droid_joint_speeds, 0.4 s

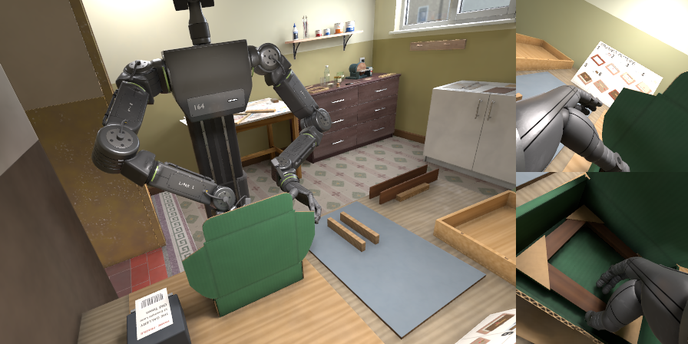R joints 67 24 -122 92 38 -53 100, 418 -77 862, -32 1 -95, 95 -1 -32, 36, tips 13 16 104, 20 67 106, 6 64 105, -9 34 55, -18 33 50. L joints 10 36 -60 107 130 53 -12, 484 93 998, 69 -64 -35, -68 -73 0, 81, tips 12 10 103, 18 -88 105, 3 -90 105, -11 -90 102, -24 -87 86. Torso joints 918. Base. Camera 1050 -178 1442, -86 27 -43, 35 93 -13

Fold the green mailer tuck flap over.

[0.40, 0.20, 0.02, 0.37, 0.38, -0.01, -0.26, 0.58, -0.002, -0.022, 0.003, 0.002, 0.007, 0.000, 0.001, 0.008, 0.002, 0.000, 0.000, 0.003, 0.002, 0.000, -0.002, 0.00, 0.00, 0.00, -0.01, 0.00, 0.00, 0.00, 0.00, 0.000, 0.000, 0.000, 0.000, 0.000, 0.000, 0.000, 0.000, 0.000, 0.000, 0.000, 0.000, 0.000, 0.000, 0.000, 0.001, 0.000, 0.000, 0.000]
